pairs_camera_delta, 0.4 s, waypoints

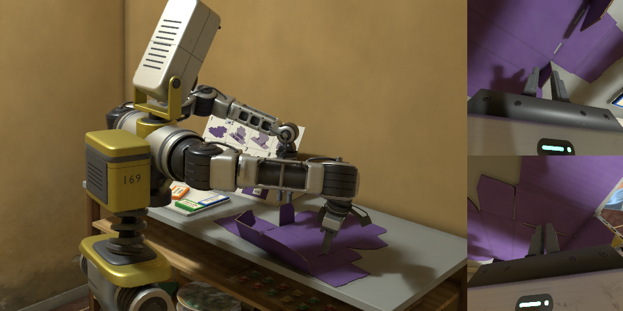R 258 259 1740, -20 88 43, -36 34 -87, 6. L 161 134 1955, -3 98 21, -84 -14 52, 23. Base. Camera 768, 5 -96 -28

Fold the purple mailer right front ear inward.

R: position x=-18 y=+24 z=-77 rotation rx=-0.4 ry=-25.1 rz=-22.3 grip=-6 | L: position x=-12 y=+14 z=-37 rotation rx=-6.2 ry=-41.2 rz=-10.7 grip=+24 | base forward=+0 left=+0 turn_left=+0.0
